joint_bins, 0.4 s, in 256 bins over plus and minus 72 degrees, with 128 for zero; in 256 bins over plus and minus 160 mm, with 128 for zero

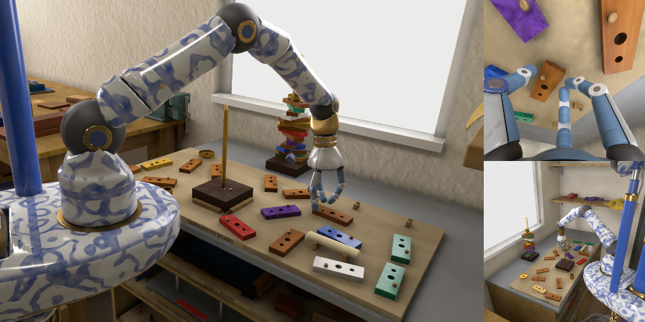R joints 3 50 5 79 -17 48 -8, 629 -35 48, 6 -15 -99, 94 34 1, 35, tips 0 -56 146, 9 5 146, -9 5 146. Torso joints 576. Base. Camera -49 -721 499, 48 80 -36, 87 -49 5

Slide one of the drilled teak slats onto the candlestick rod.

128 130 128 128 128 126 129 62 128 128 128 128 128 128 128 128 128 128 128 128 128
